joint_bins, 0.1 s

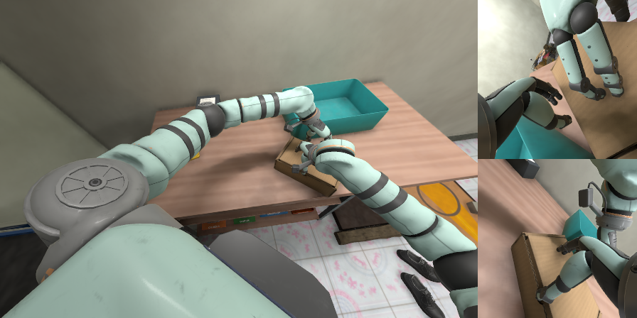R joints 59 22 -57 100 54 -88 72, 486 56 880, 4 3 -100, 85 53 5, 81, tips 11 -6 103, 18 86 105, 3 92 105. L joints 70 31 -58 64 107 -63 -40, 603 39 875, 23 1 -97, -3 100 0, 33, tips 12 -17 104, 19 -63 105, 3 -62 105. Torso joints 250. Base. Head 33 50. Camera 118 42 1365, 45 35 -82, 54 -84 -7

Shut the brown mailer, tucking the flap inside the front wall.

130 127 128 125 133 126 127 248 129 128 128 128 129 128 128 128 128 130 141 122 144 124 136 141 104 128 128 128 127 129 127 128 128 128 128 128 128 128 128 128
